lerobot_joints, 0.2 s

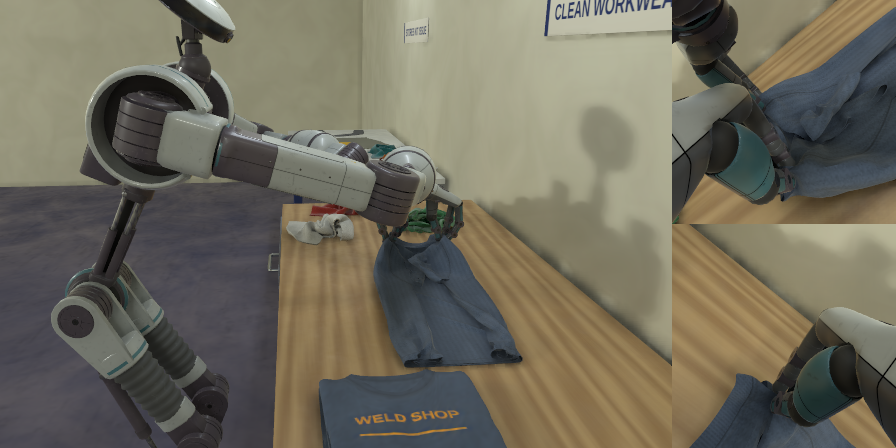R joints 97 2 -88 80 36 -74 74, 770 273 890, 4 1 -100, 98 17 4, 1, tips 21 44 154, 27 64 155, 6 65 155. L joints 60 68 -51 127 39 -63 50, 614 278 888, 3 0 -100, -99 17 -3, 0, tips 19 -44 153, 27 -64 155, 5 -61 153. Torso joints 469. Base. Camera 340 -1344 1417, 7 96 -29, 100 -7 0
{"right_j1.pos": 97.4, "right_j2.pos": 2.2, "right_j3.pos": -88.4, "right_j4.pos": 79.6, "right_j5.pos": 35.9, "right_j6.pos": -74.2, "right_j7.pos": 73.9, "right_grip.pos": 1, "right_thumb_x.pos": 20.6, "right_thumb_y.pos": 43.7, "right_thumb_z.pos": 154.0, "right_index_x.pos": 27.4, "right_index_y.pos": 64.3, "right_index_z.pos": 155.2, "right_middle_x.pos": 5.8, "right_middle_y.pos": 65.5, "right_middle_z.pos": 155.4, "left_j1.pos": 59.5, "left_j2.pos": 68.4, "left_j3.pos": -51.1, "left_j4.pos": 127.1, "left_j5.pos": 39.0, "left_j6.pos": -62.7, "left_j7.pos": 49.5, "left_grip.pos": 0, "left_thumb_x.pos": 18.9, "left_thumb_y.pos": -44.3, "left_thumb_z.pos": 153.2, "left_index_x.pos": 26.6, "left_index_y.pos": -64.3, "left_index_z.pos": 155.1, "left_middle_x.pos": 5.5, "left_middle_y.pos": -61.3, "left_middle_z.pos": 153.2, "t1.pos": 468.5, "forward.pos": 0.0, "left.pos": 0.0, "turn_left.pos": 0.0}

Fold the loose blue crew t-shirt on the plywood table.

{"right_j1.pos": 98.2, "right_j2.pos": 3.6, "right_j3.pos": -87.8, "right_j4.pos": 81.6, "right_j5.pos": 37.1, "right_j6.pos": -75.2, "right_j7.pos": 73.5, "right_grip.pos": 0, "right_thumb_x.pos": 24.8, "right_thumb_y.pos": 73.4, "right_thumb_z.pos": 143.1, "right_index_x.pos": 28.7, "right_index_y.pos": 43.3, "right_index_z.pos": 146.2, "right_middle_x.pos": 6.6, "right_middle_y.pos": 55.3, "right_middle_z.pos": 150.2, "left_j1.pos": 61.7, "left_j2.pos": 67.4, "left_j3.pos": -51.4, "left_j4.pos": 127.9, "left_j5.pos": 40.4, "left_j6.pos": -65.5, "left_j7.pos": 49.7, "left_grip.pos": 0, "left_thumb_x.pos": 24.3, "left_thumb_y.pos": -72.0, "left_thumb_z.pos": 142.7, "left_index_x.pos": 28.8, "left_index_y.pos": -43.4, "left_index_z.pos": 146.2, "left_middle_x.pos": 6.8, "left_middle_y.pos": -55.4, "left_middle_z.pos": 150.0, "t1.pos": 469.3, "forward.pos": -0.1, "left.pos": 0.0, "turn_left.pos": 0.0}
